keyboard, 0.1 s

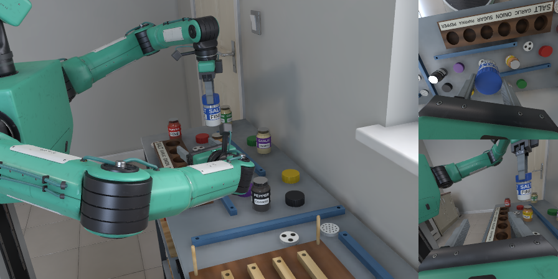R -73 439 1021, -47 0 88, 88 1 47, 84. L -27 372 1248, 1 100 1, 7 -1 100, 53. Base. Camera 639, -3 38 92, 100 9 0

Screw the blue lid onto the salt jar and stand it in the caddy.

R> a9 w27 q1 L> a22 s5 q12 x10
